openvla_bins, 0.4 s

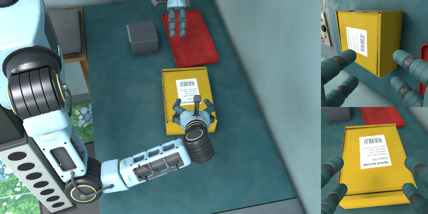R 99 1 1013, 1 -43 90, 100 1 -1, 69, tips 19 -43 131, 19 43 131, -19 43 131, -19 -43 131. L 62 -272 1201, 5 99 14, -3 -14 99, 41, tips 19 29 131, 19 -29 131, -19 -28 131, -19 29 131. Base. Camera 1022, -1 -56 -83

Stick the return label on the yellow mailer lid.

128 141 115 122 130 131 160 128 128 128 128 128 128 128 128 128 128 128 128 128 128 128 128 128 128 94 128 128 128 128 128 128 128 128 128 128 128 128 128 128 128
